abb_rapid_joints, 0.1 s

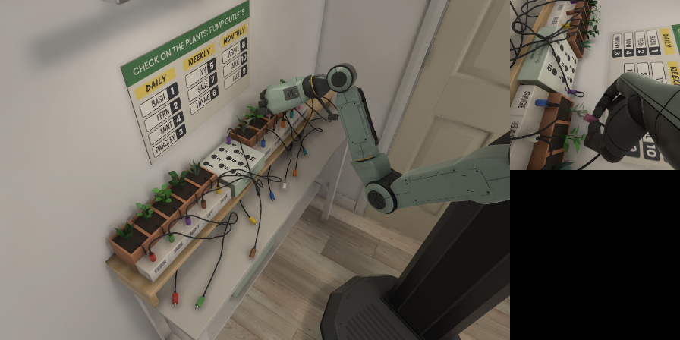R joints 88 30 112 34 -88 -80, 216 -647 267, -2 -74 -67, 99 -11 10, 0, tips 23 42 129, 25 67 131, 8 54 76, -14 52 67. Torso joints 580. Base. Camera 733 48 884, -39 -57 -72, -83 56 0
MoveAbsJ [88.1,29.8,111.9,33.9,-87.6,-79.7], vmax, fine, tool0;
g_MoveTo 0.0;
Set_thumb [22.8,42.0,128.8];
Set_index [24.8,66.8,131.4];
Set_middle [8.4,53.8,75.6];
Set_ring [-13.6,52.1,67.0];
Set_torso [579.6];
Set_base [0.0,0.0,0.0];

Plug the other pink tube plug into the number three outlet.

MoveAbsJ [82.1,27.5,111.4,30.0,-77.1,-84.5], vmax, fine, tool0;
Set_thumb [25.6,60.3,118.6];
Set_index [28.5,49.6,120.2];
Set_middle [8.4,53.8,76.3];
Set_ring [-13.6,52.3,67.0];
